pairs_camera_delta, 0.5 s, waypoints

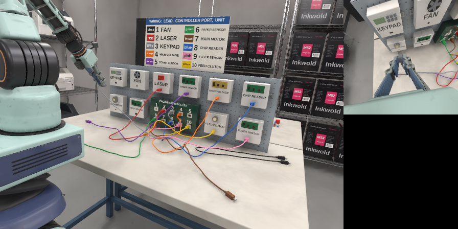R -362 -169 1122, 25 59 77, 89 17 -42, 15. Base. Camera 369, 7 -97 -24

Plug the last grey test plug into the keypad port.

position x=+12 y=-16 z=+75 rotation rx=+1.0 ry=+2.9 rz=+0.2 grip=-15 | base forward=+0 left=+0 turn_left=+0.0
